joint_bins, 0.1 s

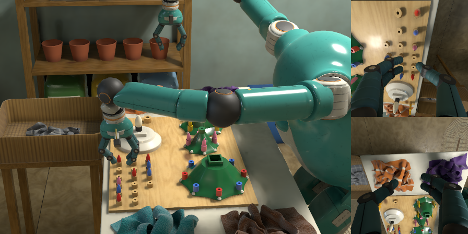R joints 117 105 -76 100 107 -98 -157, 462 -443 964, 0 0 -100, -100 -1 0, 47, tips 0 -32 145, 12 32 147, -12 31 147. L joints 118 50 -82 53 -71 89 27, 654 179 861, -8 -16 -98, 100 -3 -8, 26, tips 0 22 145, 12 -21 147, -12 -21 147. Torso joints 359. Base. Camera 631 1543 1714, -9 -88 -47, -100 9 1

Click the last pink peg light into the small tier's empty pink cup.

128 128 128 128 128 128 128 95 128 128 128 128 128 128 128 128 128 125 128 128 127 128 125 130 51 128 128 128 128 128 128 128 128 128 128 128 128 128
